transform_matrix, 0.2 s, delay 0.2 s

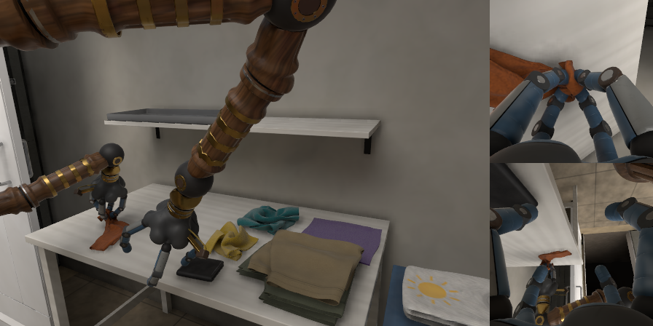R 465 -187 110, 10 56 -82, -59 70 40, 130, tips 0 -75 179, 75 0 179, 0 75 179, -75 0 179. L 696 291 51, 14 43 -89, -47 82 32, 13, tips 0 16 180, 13 1 181, -1 -16 180, -15 0 179. Base. Camera -96 -759 545, 85 46 -25, 47 -88 -3
right matrix: -0.798 -0.595 0.100 0.465 -0.448 0.695 0.562 -0.187 -0.403 0.404 -0.821 0.110; gripper: 0.130; thumb: 0.000 -0.075 0.179; index: 0.075 0.000 0.179; middle: 0.000 0.075 0.179; ring: -0.075 0.000 0.179
left matrix: -0.869 -0.474 0.141 0.696 -0.379 0.821 0.428 0.291 -0.319 0.318 -0.893 0.051; gripper: 0.013; thumb: 0.000 0.016 0.180; index: 0.013 0.001 0.181; middle: -0.001 -0.016 0.180; ring: -0.015 0.000 0.179
base: 0.000 0.000 0.000

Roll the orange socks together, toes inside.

right matrix: -0.798 -0.594 0.100 0.465 -0.448 0.696 0.562 -0.187 -0.403 0.404 -0.821 0.110; thumb: 0.000 -0.074 0.179
left matrix: -0.849 -0.484 0.211 0.692 -0.278 0.750 0.600 0.279 -0.449 0.451 -0.772 0.048; gripper: 0.000; thumb: 0.000 -0.002 0.170; index: -0.014 0.000 0.163; middle: 0.000 0.011 0.164; ring: 0.007 0.000 0.165
